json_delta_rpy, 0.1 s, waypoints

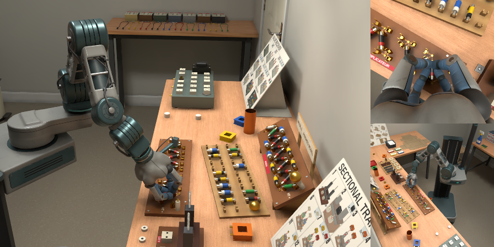R 233 -439 38, 46 -19 -87, -84 -41 -35, 7, tips 0 -10 152, 7 0 151, 0 16 156, -17 0 156. Base. Camera -587 -1161 794, 70 57 -44, 64 -77 1

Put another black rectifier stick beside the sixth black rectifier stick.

{"arm": {"position": {"x": -0.1, "y": 0.0, "z": 5.2}, "rotation": {"roll": 0.2, "pitch": 0.0, "yaw": 0.1}, "grip": 0.00, "thumb": {"thumb_x": 0.0, "thumb_y": 13.6, "thumb_z": -8.6}, "index": {"index_x": -21.6, "index_y": 0.0, "index_z": -16.1}, "middle": {"middle_x": -1.0, "middle_y": -30.8, "middle_z": -20.9}, "ring": {"ring_x": 32.0, "ring_y": -1.0, "ring_z": -22.0}}, "base": {"forward": 0.3, "left": 0.0, "turn_left": 0.0}}
